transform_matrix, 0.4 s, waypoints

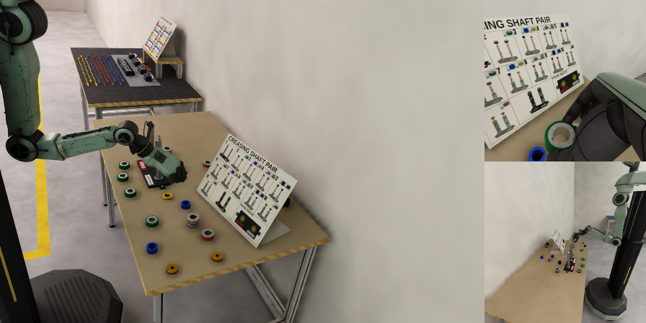R 473 -227 177, 42 18 -89, 41 -91 1, 27, tips 20 24 149, 20 85 150, 8 54 76, -13 52 68. Base. Camera -121 -1206 947, 59 62 -51, 77 -63 13
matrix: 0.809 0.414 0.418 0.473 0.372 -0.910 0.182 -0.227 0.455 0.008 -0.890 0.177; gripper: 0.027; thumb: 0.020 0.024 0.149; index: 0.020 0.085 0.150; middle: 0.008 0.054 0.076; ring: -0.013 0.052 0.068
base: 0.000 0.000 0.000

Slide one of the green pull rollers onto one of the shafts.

matrix: 0.528 0.802 0.279 0.500 0.705 -0.597 0.382 -0.167 0.473 -0.005 -0.881 0.215; gripper: 0.011; thumb: 0.022 0.047 0.143; index: 0.023 0.062 0.144
